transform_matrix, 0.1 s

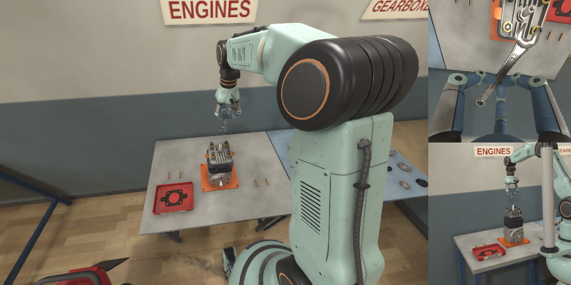R 532 79 332, 0 0 -100, 42 91 0, 7, tips 0 -15 136, 7 8 135, -6 7 135. Base. Head -8 50. Camera 48 199 744, 64 -9 -77, -14 -99 0
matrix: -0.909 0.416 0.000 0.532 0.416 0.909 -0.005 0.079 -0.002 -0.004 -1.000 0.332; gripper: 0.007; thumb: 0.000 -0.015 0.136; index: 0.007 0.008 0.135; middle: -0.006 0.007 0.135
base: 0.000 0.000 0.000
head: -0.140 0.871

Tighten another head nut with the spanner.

matrix: -0.983 0.183 0.001 0.541 0.183 0.983 -0.004 0.080 -0.002 -0.004 -1.000 0.304; gripper: 0.000; thumb: 0.000 -0.006 0.130; index: 0.001 0.000 0.129; middle: 0.000 0.000 0.129
